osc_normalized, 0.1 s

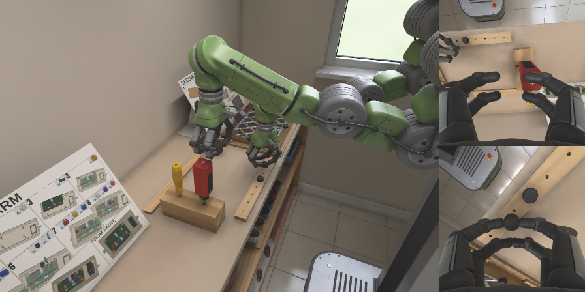R 483 29 45, 0 0 -100, 72 69 0, 20, tips 19 -18 131, 18 18 130, -18 5 129, -18 -5 130. L 552 276 244, 0 0 -100, 9 100 0, 36, tips 19 26 131, 18 -26 131, -18 -26 131, -18 26 131. Base. Camera 259 820 676, 37 -74 -56, -90 -44 -3

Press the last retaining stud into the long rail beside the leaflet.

[0.007, -0.123, 0.037, -0.001, 0.000, -0.104, 0.92, 0.000, 0.000, 0.000, 0.000, 0.000, 0.000, 0.000, 0.000, 0.000, 0.000, 0.000, 0.000, -0.041, -0.110, -0.041, 0.009, -0.006, 0.013, 0.43, 0.000, 0.000, 0.000, 0.000, 0.000, 0.000, 0.000, 0.000, 0.000, 0.000, 0.000, 0.000, 0.000, 0.000, 0.000]
